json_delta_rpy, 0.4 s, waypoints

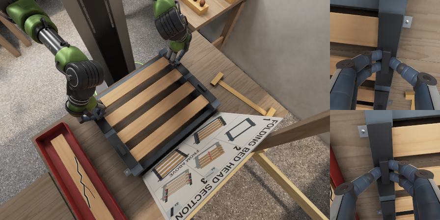R 401 -160 83, -2 7 -100, -27 96 7, 8, tips 0 -13 144, 12 12 146, -12 12 146. L 293 234 83, 2 -7 -100, -27 96 -7, 8, tips 0 14 144, 12 -11 146, -12 -11 146. Base. Camera 707 -34 724, -32 18 -93, 42 91 4

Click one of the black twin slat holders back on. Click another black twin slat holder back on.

{"right": {"position": {"x": 0.0, "y": 0.6, "z": 1.4}, "rotation": {"roll": 0.1, "pitch": -0.2, "yaw": 0.0}, "grip": 0.10, "thumb": {"thumb_x": 0.0, "thumb_y": -3.5, "thumb_z": 0.4}, "index": {"index_x": 0.0, "index_y": 3.3, "index_z": 0.3}, "middle": {"middle_x": 0.0, "middle_y": 3.4, "middle_z": 0.2}}, "left": {"position": {"x": -0.5, "y": -0.3, "z": 1.5}, "rotation": {"roll": 0.0, "pitch": -0.1, "yaw": 0.0}, "grip": 0.11, "thumb": {"thumb_x": 0.0, "thumb_y": 3.2, "thumb_z": 0.4}, "index": {"index_x": 0.0, "index_y": -3.6, "index_z": 0.3}, "middle": {"middle_x": 0.0, "middle_y": -3.7, "middle_z": 0.3}}}
